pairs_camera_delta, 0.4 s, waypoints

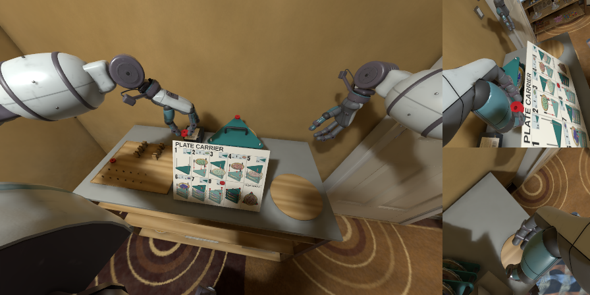R 422 -71 654, -71 55 44, 70 47 54, 44, tips 22 26 153, 30 90 154, 6 90 154. L -144 -64 576, -1 71 71, -96 19 -20, 22, tips 22 -35 153, 30 -77 155, 6 -78 154. Base. Head 22 46. Camera 708, 0 -70 -72

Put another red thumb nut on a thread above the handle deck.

R: position x=+0 y=+0 z=+0 rotation rx=+0.0 ry=+0.0 rz=+0.1 grip=-1 thumb thumb_x=+0 thumb_y=+0 thumb_z=+0 index index_x=+0 index_y=+0 index_z=+0 middle middle_x=+0 middle_y=+1 middle_z=+0 | L: position x=+138 y=-2 z=+50 rotation rx=+0.0 ry=+5.2 rz=+5.0 grip=-15 thumb thumb_x=+1 thumb_y=-11 thumb_z=-3 index index_x=-1 index_y=+8 index_z=-2 middle middle_x=+0 middle_y=+4 middle_z=-1 | base forward=+0 left=+0 turn_left=+0.0
